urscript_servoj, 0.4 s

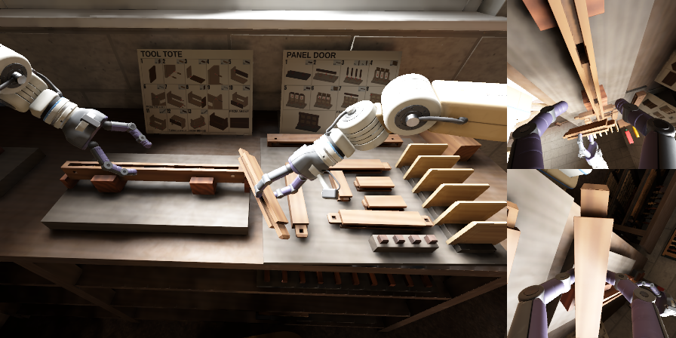R joints 99 42 -101 106 -39 21 59, 403 -81 122, 0 72 -70, -24 67 70, 29, tips 0 -25 145, 0 20 145. L joints 107 22 -124 41 -56 66 -73, 541 215 151, -2 -63 -77, 93 -28 21, 67, tips 0 42 146, 0 -42 147. Torso joints 448. Base. Head -8 44. Camera 109 -12 501, 70 -10 -70, -14 -99 0
servoj([1.7259, 0.7340, -1.7621, 1.8498, -0.6806, 0.3659, 1.0318]) # right
rq_move(197) # right
set_thumb([0.000, -0.025, 0.145]) # right
set_index([0.000, 0.020, 0.145]) # right
servoj([1.8710, 0.3758, -2.1592, 0.7145, -0.9844, 1.1578, -1.2824]) # left
rq_move(120) # left
set_thumb([0.000, 0.042, 0.146]) # left
set_index([0.000, -0.042, 0.147]) # left
set_torso([0.448])
set_base([0.000, 0.000, 0.0000])
set_head([-0.1376, 0.7747])

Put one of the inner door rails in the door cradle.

servoj([1.4373, 0.8306, -1.7254, 1.7621, -0.2901, 0.6797, 0.6908]) # right
rq_move(227) # right
set_thumb([0.000, 0.006, 0.130]) # right
set_index([0.000, -0.024, 0.119]) # right
servoj([1.8216, 0.6383, -1.8077, 1.1830, -0.8822, 0.8667, -1.5712]) # left
set_torso([0.450])
set_base([0.000, 0.000, -0.0004])
